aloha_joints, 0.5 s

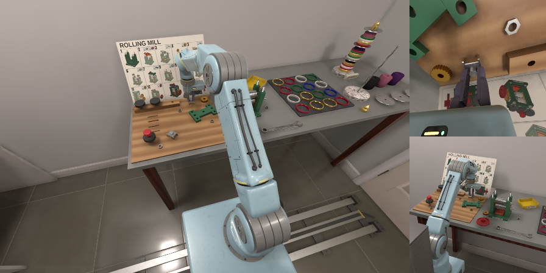R joints -2 47 10 69 -30 77 -7, 686 76 44, 0 0 -100, 4 100 0, 15. Torso joints 375. Base. Camera 14 166 556, 61 -16 -78, -25 -97 0
[-0.034, 0.814, 0.170, 1.199, -0.516, 1.341, -0.126, 0.20, 0.375, 0.000, 0.000, 0.000]

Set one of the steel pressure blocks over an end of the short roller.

[0.038, 0.696, 0.166, 1.212, -0.540, 1.469, -0.264, 0.00, 0.375, 0.000, 0.000, 0.000]
